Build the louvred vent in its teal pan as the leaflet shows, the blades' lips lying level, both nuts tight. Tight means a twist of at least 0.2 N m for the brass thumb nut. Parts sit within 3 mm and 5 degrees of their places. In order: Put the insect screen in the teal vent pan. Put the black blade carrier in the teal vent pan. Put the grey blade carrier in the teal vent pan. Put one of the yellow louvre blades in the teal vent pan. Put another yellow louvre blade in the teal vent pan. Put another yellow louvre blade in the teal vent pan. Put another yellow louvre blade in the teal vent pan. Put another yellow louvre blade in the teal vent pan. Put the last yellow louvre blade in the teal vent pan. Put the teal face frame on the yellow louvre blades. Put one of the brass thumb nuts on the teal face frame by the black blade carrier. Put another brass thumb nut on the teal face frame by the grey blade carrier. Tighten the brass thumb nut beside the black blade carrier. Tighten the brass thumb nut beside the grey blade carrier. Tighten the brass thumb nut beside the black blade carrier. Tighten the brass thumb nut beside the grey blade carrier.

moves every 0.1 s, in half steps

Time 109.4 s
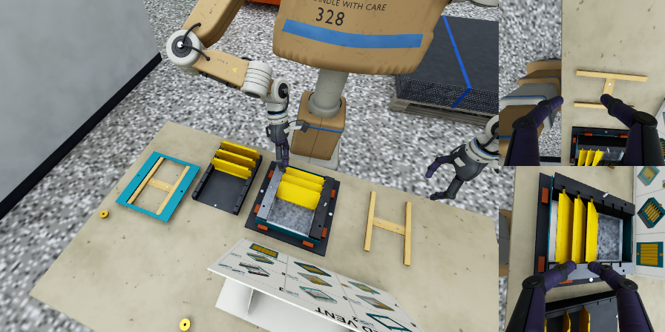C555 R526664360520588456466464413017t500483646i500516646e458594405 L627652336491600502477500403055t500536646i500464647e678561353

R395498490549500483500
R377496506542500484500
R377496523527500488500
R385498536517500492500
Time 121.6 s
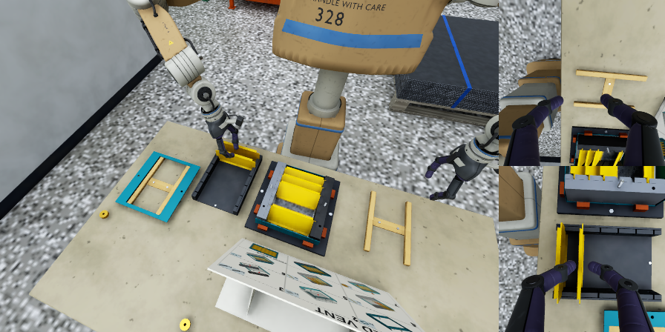C555 R486665377533594487464500407017t500483645i500517646e436569423 L627652335492600502477500403055t500536646i500464647e678561353

R501534503501500503500
R501540503
R499536502
R499520502
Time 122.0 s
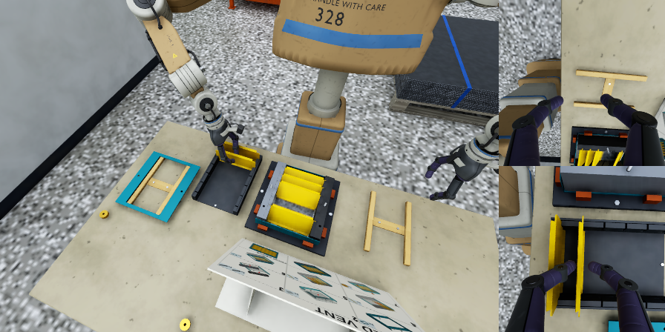C555 R486673377532594488464500407017t500483645i500517646e438573421 L627652335492600502477500403055t500536646i500464647e678561353

hold
hold
Rt500504500i500496500
R502498501
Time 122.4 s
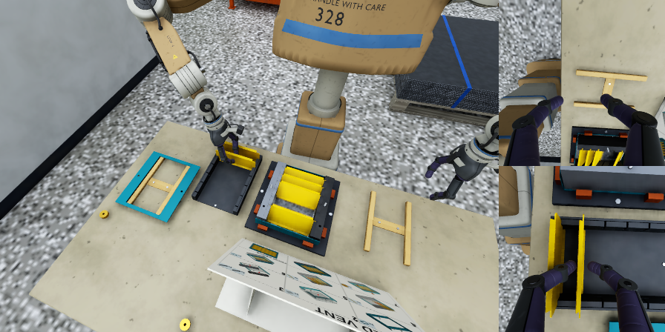C555 R486673377532594488464500407014t500485646i500515646e438574421 L627652335492600502477500403055t500536646i500464647e678561353

Ri500496500
Rt500504500i500496500
Ri500496500
Rt500504500i500496500
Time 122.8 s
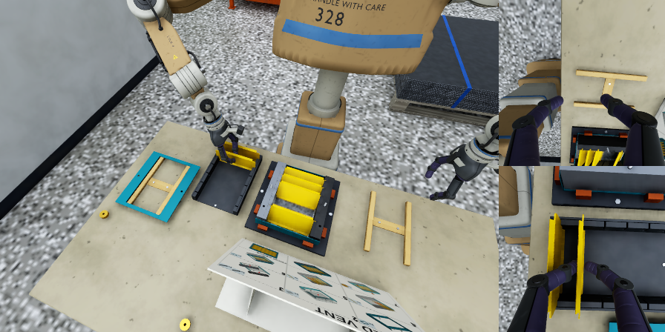C555 R486673377532594488464500407005t500489646i500511646e438574421 L627652335492600502477500403055t500536646i500464647e678561353

Rt500504500i500495500
Ri500495500
Rt500504500i500495500
Rt500505498i500491496
Rt500517491i500475485
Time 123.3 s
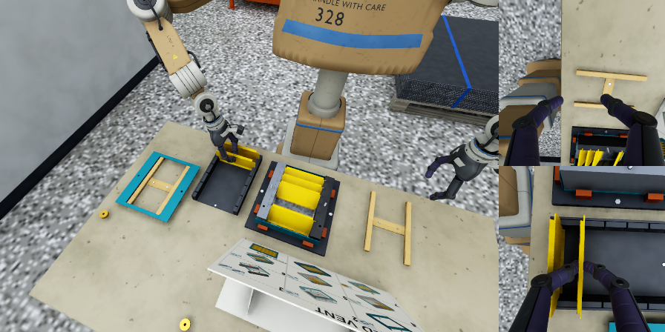C555 R486673377532594488464500407000t500493646i500507647e438574421 L627652335492600502477500403055t500536646i500464647e678561353

Rt500526482i500462471
Rt500528480i500460467
R501492503t500528481i500459468
R501474503
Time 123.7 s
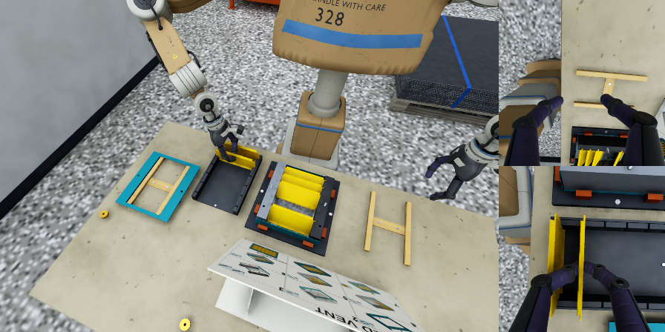C555 R486673377532594488464500407000t500494644i500506646e438574421 L627652335492600502477500403055t500536646i500464647e678561353

R502452501e492472503
R506430496496500500500e491464505
R517418486489500506500e492462503
R543446463468500516500e506488481
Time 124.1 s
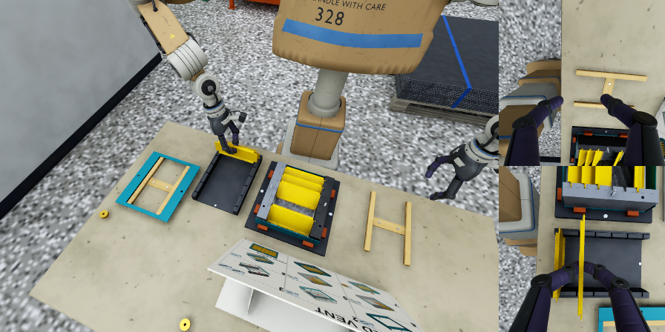C555 R488659374528594480464491407000t500495644i500506646e436567423 L627652336492600502477500403055t500536646i500464647e678560353

R573478436449502525500
R587498423439502527500
R591504420437502528500
R584506435445502524500e562578445
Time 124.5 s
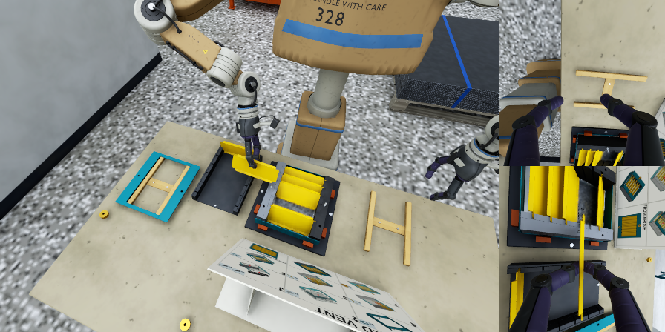C555 R506658356511581443469448420000t500495644i500506646e444576412 L627652335492600502477500403055t500536646i500464647e678561353

R581506451456504520500e572560438
R581506462464502517500e593534417
R594508468471502515500e617524406
R603510472477502512500
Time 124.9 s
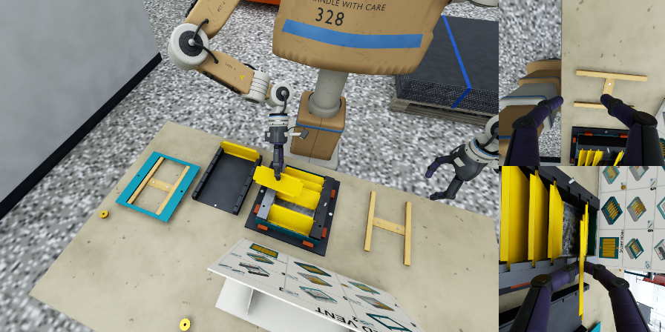C555 R524660348501567425475428435000t500495644i500506646e462586396 L627652335492600502477500403055t500536646i500464647e678561353

R601510480483500508500
R578512487489500504500
R538518484495500502500
R508520482
